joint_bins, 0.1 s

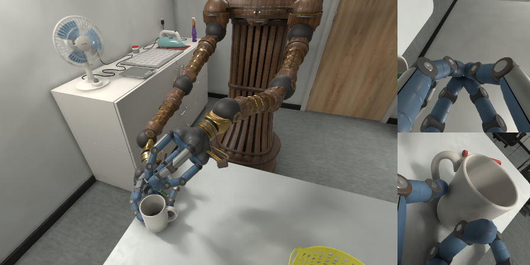R joints 11 60 -34 33 83 -35 44, 1113 -112 38, 76 55 -35, 50 -83 -23, 74, tips 0 -43 178, 140 0 160, 1 50 181, 26 0 114. L joints -3 69 -31 42 -144 33 41, 1138 -67 241, 85 -43 -30, 52 57 64, 4, tips 0 11 177, 12 2 176, -1 -12 177, -12 -2 177. Torso joints 152. Camera 1411 181 647, -73 -32 -60, -37 93 -4

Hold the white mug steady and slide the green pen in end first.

128 128 128 128 128 128 128 77 128 128 128 128 128 128 128 128 128 128 128 128 126 127 130 122 134 116 124 0 128 128 128 128 128 128 128 128 128 128 128 128 128
